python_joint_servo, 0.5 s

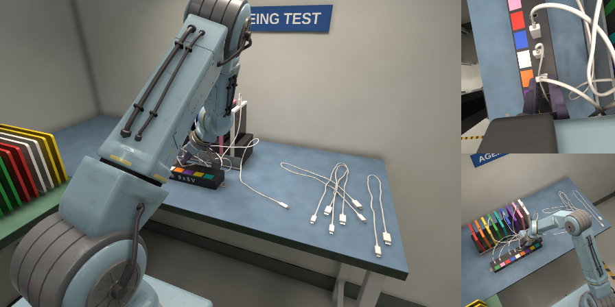R joints 10 46 24 105 28 38 -126, 566 178 868, 0 60 -80, 100 0 0, 14. Torso joints 496. Camera -77 -248 1271, 82 34 -45, 38 -92 0
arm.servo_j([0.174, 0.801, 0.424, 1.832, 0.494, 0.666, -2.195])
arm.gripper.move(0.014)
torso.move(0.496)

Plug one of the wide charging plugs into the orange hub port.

arm.servo_j([0.177, 0.829, 0.431, 1.832, 0.503, 0.637, -2.204])
arm.gripper.move(0.000)
